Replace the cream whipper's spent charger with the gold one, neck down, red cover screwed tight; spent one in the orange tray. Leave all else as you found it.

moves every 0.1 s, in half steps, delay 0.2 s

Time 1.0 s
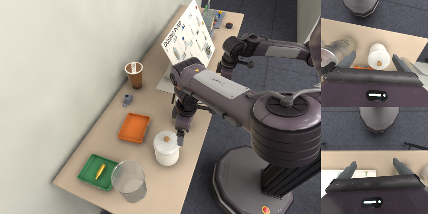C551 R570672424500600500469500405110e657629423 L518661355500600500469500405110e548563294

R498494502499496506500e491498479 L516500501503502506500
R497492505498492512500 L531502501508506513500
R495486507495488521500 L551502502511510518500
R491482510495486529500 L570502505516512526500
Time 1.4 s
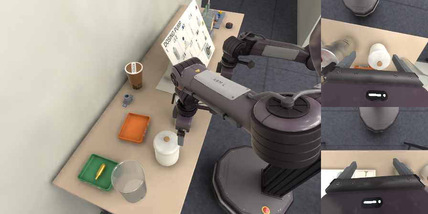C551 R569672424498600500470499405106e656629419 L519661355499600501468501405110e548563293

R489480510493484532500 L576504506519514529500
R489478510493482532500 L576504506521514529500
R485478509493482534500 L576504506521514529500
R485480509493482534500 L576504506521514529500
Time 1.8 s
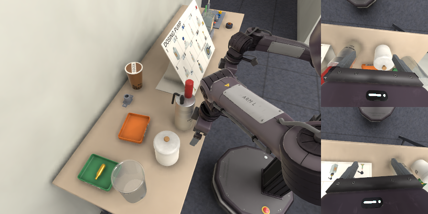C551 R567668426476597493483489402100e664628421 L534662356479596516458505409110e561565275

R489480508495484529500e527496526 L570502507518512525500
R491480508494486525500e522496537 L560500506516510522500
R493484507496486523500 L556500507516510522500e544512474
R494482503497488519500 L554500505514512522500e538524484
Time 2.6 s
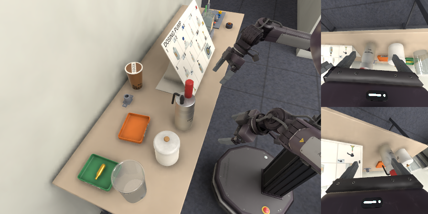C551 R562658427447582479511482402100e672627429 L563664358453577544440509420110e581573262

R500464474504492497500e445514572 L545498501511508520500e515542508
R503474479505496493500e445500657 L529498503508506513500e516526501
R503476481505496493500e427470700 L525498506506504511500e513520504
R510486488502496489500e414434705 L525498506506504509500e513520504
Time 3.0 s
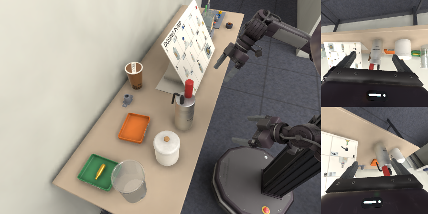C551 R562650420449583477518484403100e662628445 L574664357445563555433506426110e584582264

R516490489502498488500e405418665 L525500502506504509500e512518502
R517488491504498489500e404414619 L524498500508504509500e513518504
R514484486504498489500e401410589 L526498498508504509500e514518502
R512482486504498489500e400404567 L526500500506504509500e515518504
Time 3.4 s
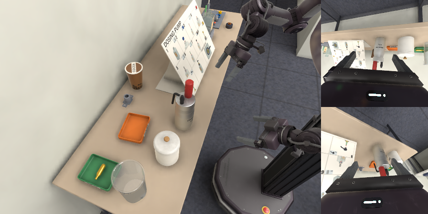C551 R563647418455587478519486403100e647617475 L579664359443557559431505428110e586586264

R510480486504498489500e402404546 L524500500506504509500e515518504
R510482486504498489500e409408527 L523498502506504509500e514514502
R510482486506498489500e417414512 L525498502506504509500e514514502
R508480485505498491500e427422500 L527498502505504507500e515514504
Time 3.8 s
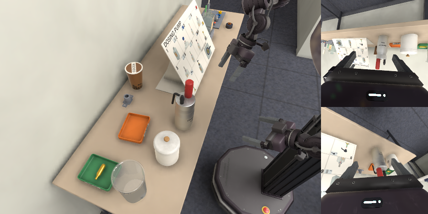C551 R566643414463591482520489403100e621592491 L584664358441549564428503431110e590590265

R509476482504498489500e432424491 L526500500505504507500e515514504
R514468473508496485500e417404475 L524500500506504509500e518512501
R515460467511494480500e408386458 L525498502506504509500e520510501
R516454463513494478500e418386443 L522498500505504507500e518508499
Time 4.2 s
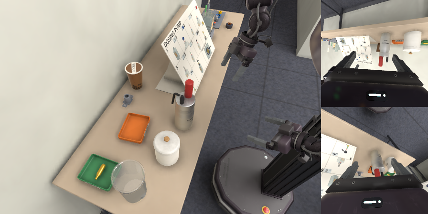C551 R568638410471595485520491402100e604573489 L589664359440543568426501433110e594594265

R519444454514494473500e425384427 L514498500
R522438450516494471500e437388415
R520448460512494476500e462414427
R516466473508496485500e482442450 L502500502
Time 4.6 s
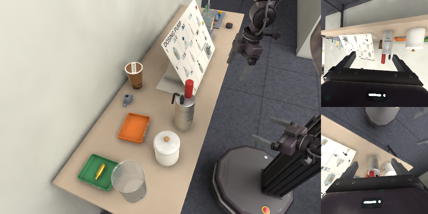C551 R571629403487599493523496403100e590554478 L593663359440538570424500435110e596595265

R508482489503498491500e494466475
R506494501e499492492
Re500502500
hold
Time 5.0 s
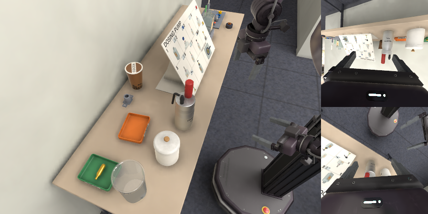C551 R573621396500600500525500403100e585540467 L593664359440538570424500435110e596595265

hold
hold
L504500499
R504498499
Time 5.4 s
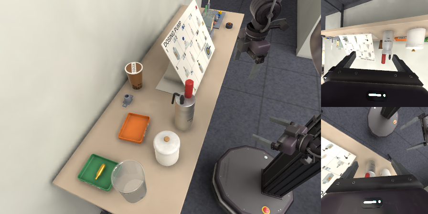C551 R573621396500600500526500403100e585540467 L593664359440538570424500435110e596595265

R504498501 L504498501
hold
hold
hold
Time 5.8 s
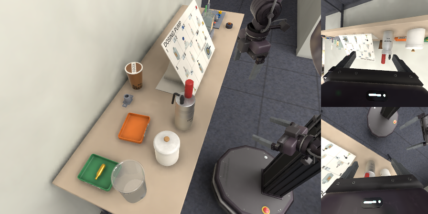C551 R574621396500600500526500403100e585540467 L593664359440538570424500435110e596595265

B503502498
B510506493
B520512486
B531519480
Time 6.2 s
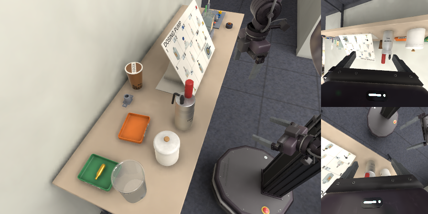C551 R573621396500600500525500403100e584540467 L592663359440538571424500435110e593595265

B540524474
B545526471
B547528469
B548528468
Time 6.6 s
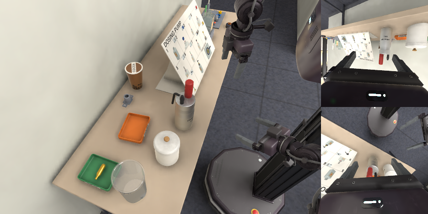C551 R555621398500600500517500402100e572540468 L571664359446538575419500441110e567595266

B545526469
B540523473
B532519479
B523514485
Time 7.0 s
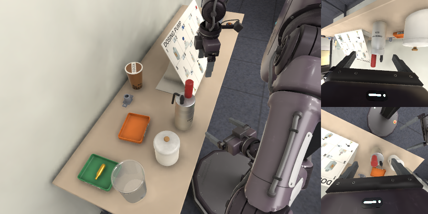C551 R534621402500600500508500400100e559540470 L547664362453538580414500449110e534595270

B512508491
hold
hold
hold
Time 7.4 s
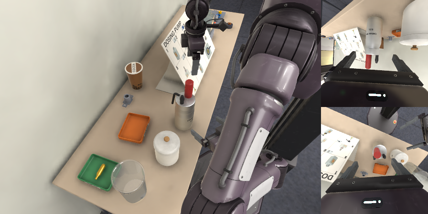C551 R527621404500600500505500400100e554540471 L539664363456538581412500452110e524595272

hold
hold
hold
hold
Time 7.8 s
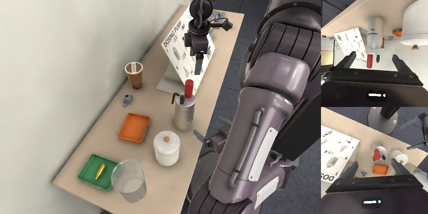C551 R529621404500600500505500400100e554540471 L541663363455538581412500452110e524595271

hold
hold
hold
R501510497500500500468 L498506511501500502500e504504500
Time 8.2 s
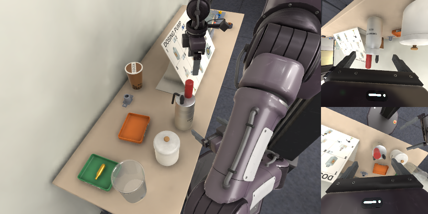C551 R528621404500600500505500400100e554540471 L540664363455538581412500452110e524595271

R496522495e494494490 L490516523503500503500e510512505
R495538491e490484480 L482528537508500503500e511528517
R495548487e485482473 L478538549508500505500
R498540490501500502500e487492477 L479542556508500505500
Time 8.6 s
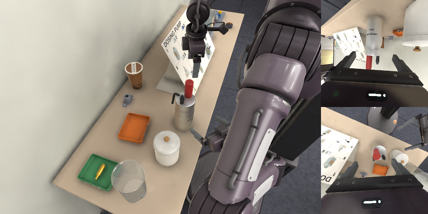C551 R527626402500600500505500400087e552538468 L537667368455535582412500452110e526598273

R498526494 L482540552508500505500
L487528539506500504500
R504502500 L492516524
L497508510500500500500
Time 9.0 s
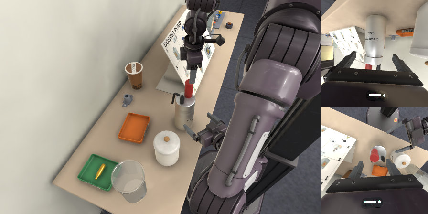C551 R526633401500600500505500400068e550538465 L533676379454528584412500452110e528608281

hold
hold
hold
hold
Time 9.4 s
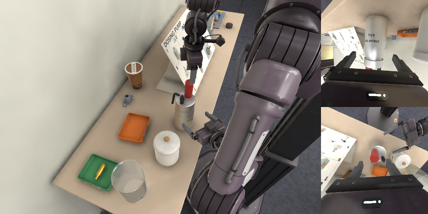C551 R526633401500600500505500400068e550538465 L532677380454528584412500452110e528608282

hold
R503500503 L503498503
R504500505 L504498505
hold
hold
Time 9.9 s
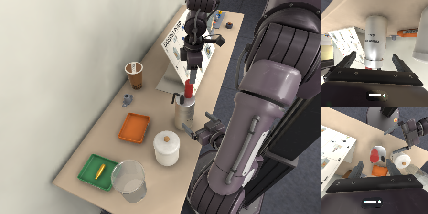C551 R526633401500600500505500400068e550538465 L532677380454528584412500452110e528609282

hold
L497506510
L492512523
L482520537501500502500
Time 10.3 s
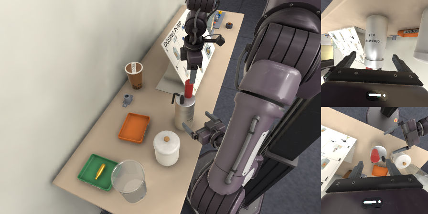C551 R526633401500600500505500400068e550538466 L532677381454528584412500452110e528609282

L474528549
L472526550
L476518548
L479514545
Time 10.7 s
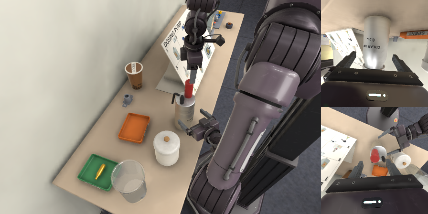C551 R526633401500600500505500400068e550538466 L526683391453527584413500452110e528614288

L477512541500500500460e490512530
L486508531500500500460e490510525
L493504520500500500460
L499502509
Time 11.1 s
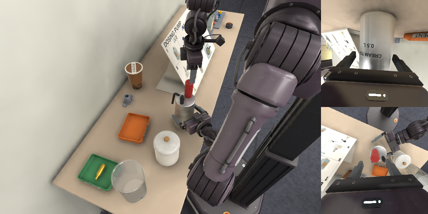C551 R526633401500600500505500400068e550538465 L521685400453527584413500452110e527617294

L501500504500500500460
L503500501500500500490
L503500501500500500490
L503500501500500500490
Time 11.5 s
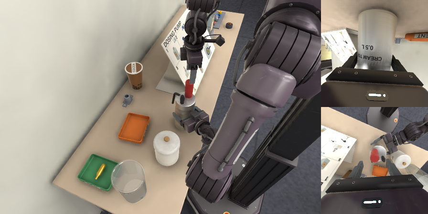C551 R526633401500600500505500400068e550538465 L521686401453527584413500451089e527617295

hold
hold
hold
hold
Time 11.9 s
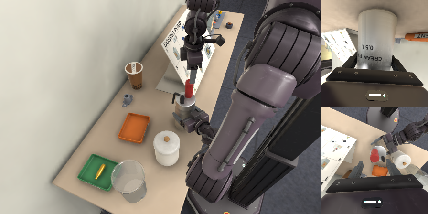C551 R526633401500600500505500400068e550538465 L521686401453527584413500451089e527617295

hold
R503518501
R503538501
R502546499
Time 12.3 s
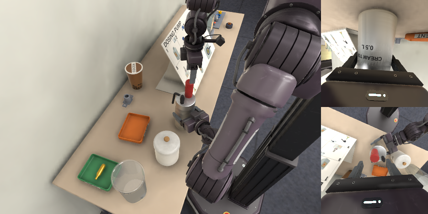C551 R526635401500600500505500400068e550539465 L521686401453527584413500451089e527617295

R503548501
R504546500
R504540500500500500460
R504528500
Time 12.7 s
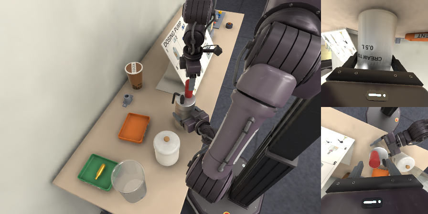C551 R526645401500600500505500400068e548546464 L521686401453527584413500451089e527617295

R503516501
R503508501
hold
hold
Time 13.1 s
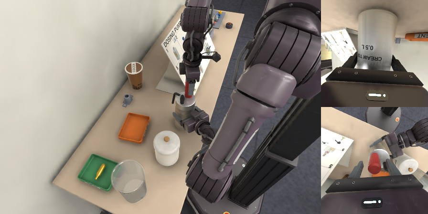C551 R526650401500600500505500400057e547549464 L521686401453527584413500451089e527617295

hold
R503498501500500500491
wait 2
R503498501500454500500e499480496
R503498501500408500500
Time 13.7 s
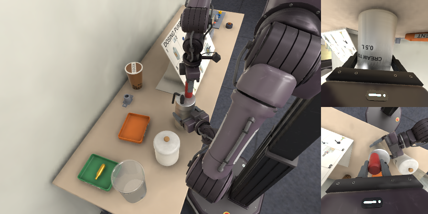C551 R526650401500600500505500400033e547549464 L521686401453526584413500451089e527617295

R504498500500392500500e497466486
R504498500500390500500
R504498499500390500500
R504498499500392500500e497466482
